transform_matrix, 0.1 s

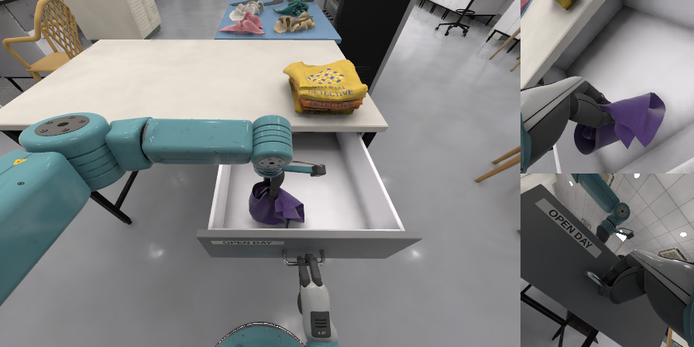R 341 -98 688, 86 0 -50, 50 -1 86, 0, tips 16 41 123, 21 54 125, 4 55 125. L 496 -32 737, -32 1 -95, -95 0 32, 0, tips 13 -40 125, 21 -51 126, 2 -49 127. Base. Head 0 52. Camera 231 0 1169, 62 0 -79, 0 -100 0
right matrix: 0.004 0.503 0.864 0.341 1.000 -0.007 -0.001 -0.098 0.006 0.864 -0.503 0.688; gripper: 0.000; thumb: 0.016 0.041 0.123; index: 0.021 0.054 0.125; middle: 0.004 0.055 0.125
left matrix: -0.006 -0.947 -0.321 0.496 -1.000 0.004 0.008 -0.032 -0.006 0.321 -0.947 0.737; gripper: 0.000; thumb: 0.013 -0.040 0.125; index: 0.021 -0.051 0.126; middle: 0.002 -0.049 0.127
base: 0.000 0.000 0.000
head: 0.000 0.906

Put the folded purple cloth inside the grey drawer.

right matrix: 0.006 0.502 0.865 0.337 1.000 -0.008 -0.002 -0.099 0.006 0.865 -0.502 0.690; thumb: 0.020 0.070 0.108; index: 0.019 0.031 0.114; middle: 0.005 0.045 0.119
left matrix: -0.006 -0.915 -0.403 0.513 -1.000 0.007 -0.001 -0.033 0.003 0.403 -0.915 0.716; thumb: 0.020 -0.077 0.106; index: 0.019 -0.027 0.114; middle: 0.006 -0.034 0.118
head: -0.002 0.906
